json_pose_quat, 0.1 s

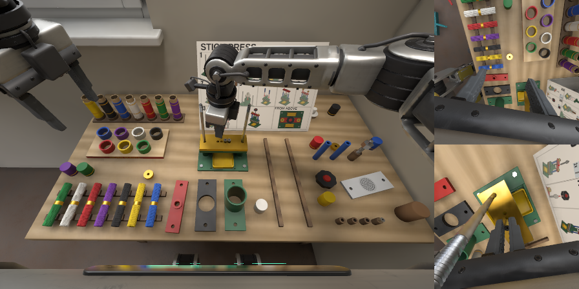R 443 -7 131, 0 2 -100, 96 -27 0, 9. L 350 261 310, 0 0 -100, 94 -34 0, 69. Base. Head 0 55. Camera 112 0 536, 57 0 -82, 0 -100 0
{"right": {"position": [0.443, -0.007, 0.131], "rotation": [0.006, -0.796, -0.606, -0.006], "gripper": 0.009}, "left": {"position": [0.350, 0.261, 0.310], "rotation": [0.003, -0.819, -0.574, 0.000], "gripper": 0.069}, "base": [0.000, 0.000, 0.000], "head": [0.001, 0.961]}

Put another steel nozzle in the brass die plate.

{"right": {"position": [0.443, -0.008, 0.124], "rotation": [0.006, -0.795, -0.606, -0.006], "gripper": 0.000}}
